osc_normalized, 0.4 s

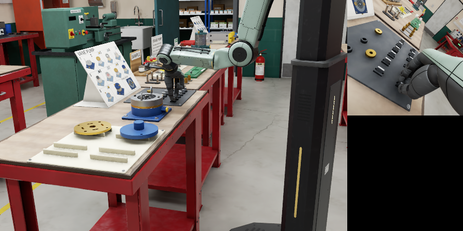R 569 -46 31, 2 -5 -100, 34 -94 5, 4, tips 20 43 149, 31 65 150, 8 67 150, -13 49 80. Base. Camera -507 1352 490, 58 -76 -30, -80 -60 -2

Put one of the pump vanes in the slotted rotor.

[-0.002, -0.005, -0.012, 0.000, 0.000, 0.000, 1.00, 0.000, 0.037, -0.016, -0.004, -0.013, -0.008, -0.006, -0.015, -0.010, 0.000, 0.000, -0.021, 0.000, 0.000, 0.000]
